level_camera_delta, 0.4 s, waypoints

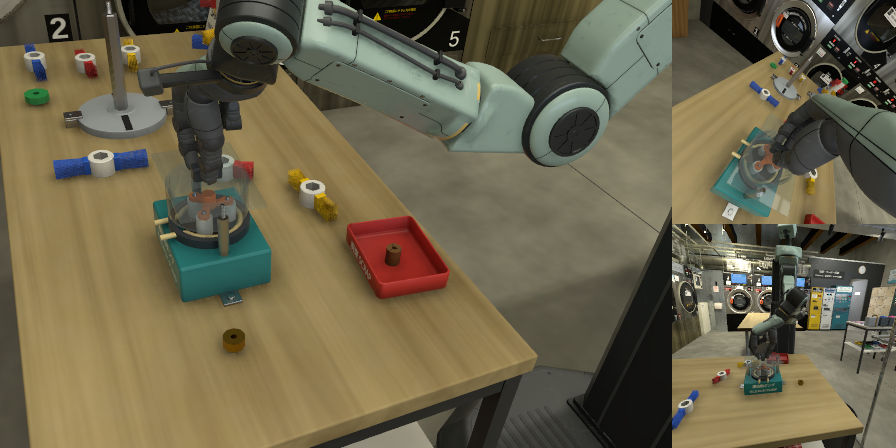R -125 419 675, -2 100 5, -44 -5 90, 11, tips 19 41 149, 30 71 150, 8 70 150, -13 52 68. Camera 567, 5 59 80, 100 -8 0

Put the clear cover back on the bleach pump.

R502503500500500500489t502517495i499493498m499491496r500500500
